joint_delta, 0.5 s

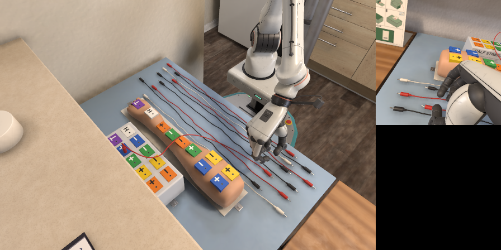R joints -44 5 119 -48 31 89, 509 391 83, 2 38 -92, 97 -22 -8, 8, tips 24 46 154, 25 88 156, 9 62 105, -14 57 94, -31 56 84. Torso joints 362. Base. Camera 1013 553 860, -39 -48 -79, -74 67 -3

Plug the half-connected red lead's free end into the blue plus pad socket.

R481544508383478519499t499500500i500500500m500500500r500500500l501501499
